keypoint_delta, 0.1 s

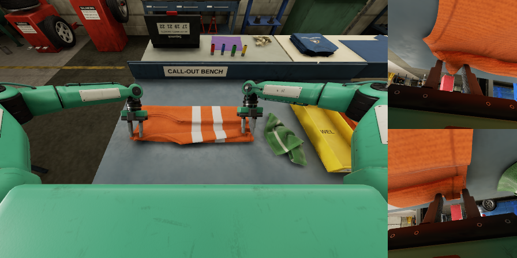R 276 555 360, -1 71 -71, 100 1 0, 36. L -289 554 336, -1 71 -71, 100 1 -1, 36. Base. Head 0 56. Camera 1396, 0 83 56, 100 0 0

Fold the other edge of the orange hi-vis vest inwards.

R500475489498517519498517518 L502475490500517517500517517 B500500500
